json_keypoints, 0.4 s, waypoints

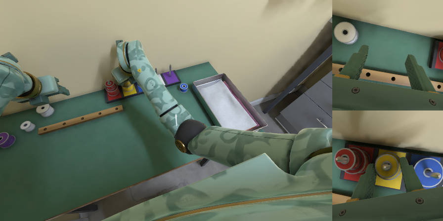R 623 -20 67, 46 18 -87, 36 -93 0, 40. L 584 228 119, 50 -1 -87, 0 -100 1, 63. Base. Head -20 57. Camera 145 -24 524, 51 -19 -84, -35 -94 0
{"right": {"points": [567.1, -41.8, 170.6, 612.1, 7.6, 66.6, 633.7, -48.0, 66.6]}, "left": {"points": [523.5, 229.4, 222.8, 583.5, 186.7, 119.3, 583.8, 269.5, 118.5]}, "base": [0.0, 0.0, 0.000], "head": [-0.353, 1.001]}

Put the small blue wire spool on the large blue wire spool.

{"right": {"points": [566.2, -42.4, 173.1, 610.3, 9.3, 69.0, 633.6, -51.0, 69.1]}, "left": {"points": [523.6, 229.4, 222.6, 583.6, 186.7, 119.2, 583.9, 269.5, 118.4]}, "base": [0.1, 0.2, 0.000], "head": [-0.354, 1.001]}
